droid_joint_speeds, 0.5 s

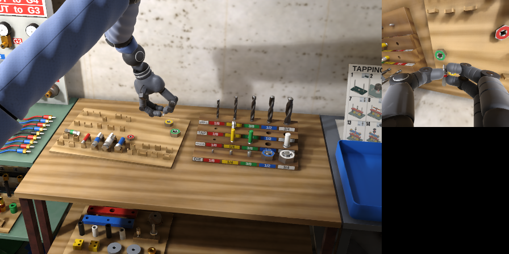R joints -2 123 -44 95 -51 9 61, 362 -1027 101, -13 -36 -93, 83 47 -30, 3, tips 0 -14 159, 15 11 160, -15 12 160. Torso joints 662. Base. Camera -827 -118 967, 64 -56 -53, -66 -76 1

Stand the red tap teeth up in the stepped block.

[-0.27, 0.24, -0.23, 0.26, 0.40, -0.51, -1.19, 1.00, 0.000, 0.000, 0.000, 0.000, 0.000, 0.000, 0.000, 0.000, 0.000, 0.000, 0.000, 0.000, 0.000]
